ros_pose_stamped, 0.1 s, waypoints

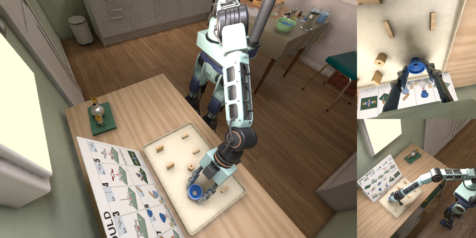R 544 549 45, 45 5 -89, -11 99 0, 52. Base. Camera 698 635 695, -33 -49 -80, -85 53 3
pose: {position: {x: 0.5440, y: 0.5491, z: 0.0451}, orientation: {x: -0.053, y: 0.971, z: 0.013, w: 0.233}}
gripper: {position: 0.0523}
base: {forward: 0.0000, left: 0.0000, turn_left: 0.000}

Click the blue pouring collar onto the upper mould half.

pose: {position: {x: 0.5440, y: 0.5491, z: 0.0501}, orientation: {x: -0.049, y: 0.971, z: 0.014, w: 0.234}}
gripper: {position: 0.0432}
base: {forward: -0.0001, left: 0.0001, turn_left: 0.000}
